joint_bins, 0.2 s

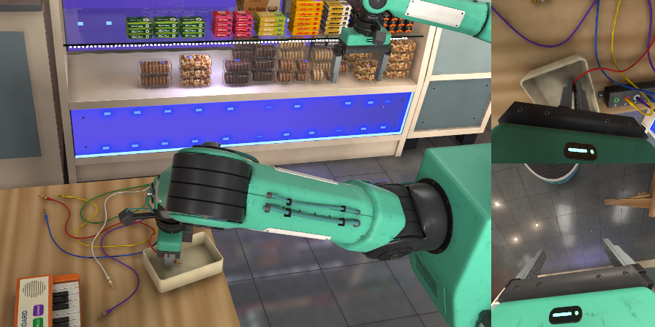R joints 115 3 -90 74 114 -98 73, 561 96 305, 0 0 -100, 0 100 0, 110. L joints 27 123 -63 124 100 -42 -99, 297 595 24, 12 0 -99, 96 -25 12, 6. Torso joints 547. Camera -573 743 940, 76 -26 -59, -26 -96 9

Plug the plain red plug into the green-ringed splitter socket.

128 128 128 128 128 128 128 255 128 132 133 131 127 124 133 0 128
